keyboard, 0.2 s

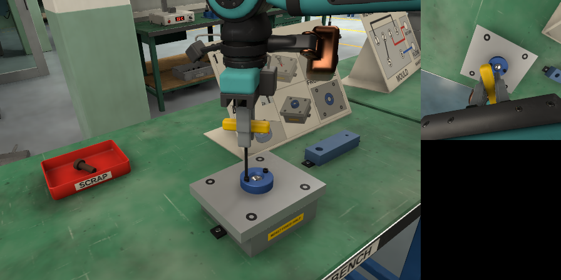R 42 245 451, 0 100 0, 31 0 95, 15. Camera 422, -3 48 88, 100 7 0

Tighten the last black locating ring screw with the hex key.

> r1 q21 x15
